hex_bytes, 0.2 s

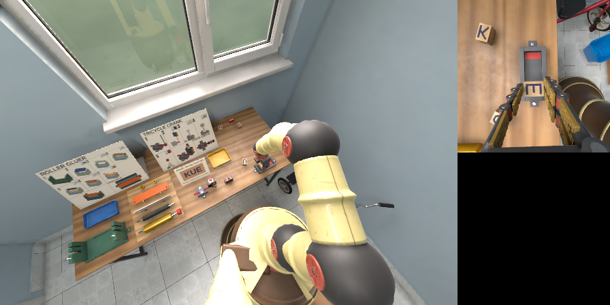R 227 914 420, 23 96 13, 48 0 -87, 43. Base. Camera 989, 0 88 48, 100 0 0

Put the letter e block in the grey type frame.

7DA7FD8258017EB81CBF9800800800
